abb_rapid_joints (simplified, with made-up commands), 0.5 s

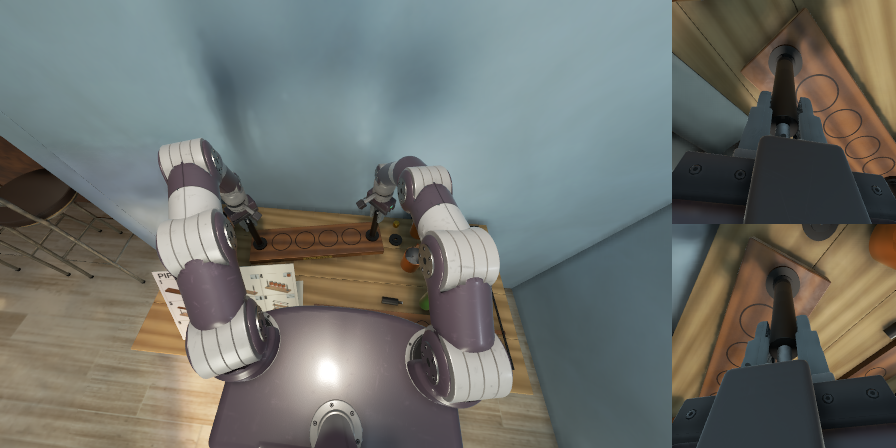R joints -10 57 29 51 0 44 52, 558 -97 187, -1 0 -100, -68 -74 0, 26. L joints 24 53 19 79 -1 29 25, 473 375 187, 0 0 -100, 75 -66 -1, 26. Torso joints 875. Base. Camera 13 9 957, 54 5 -84, 9 -100 0
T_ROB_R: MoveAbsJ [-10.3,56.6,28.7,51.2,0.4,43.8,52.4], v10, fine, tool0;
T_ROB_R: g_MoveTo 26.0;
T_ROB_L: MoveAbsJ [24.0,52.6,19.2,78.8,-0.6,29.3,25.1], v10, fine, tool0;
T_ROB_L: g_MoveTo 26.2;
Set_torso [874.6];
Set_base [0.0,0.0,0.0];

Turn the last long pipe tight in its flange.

T_ROB_R: MoveAbsJ [-10.2,57.0,28.3,50.9,0.5,44.0,68.9], v10, fine, tool0;
T_ROB_R: g_MoveTo 13.1;
T_ROB_L: MoveAbsJ [23.8,52.6,19.4,78.5,-0.6,29.3,-3.2], v10, fine, tool0;
T_ROB_L: g_MoveTo 13.2;
Set_base [0.0,-0.1,0.0];
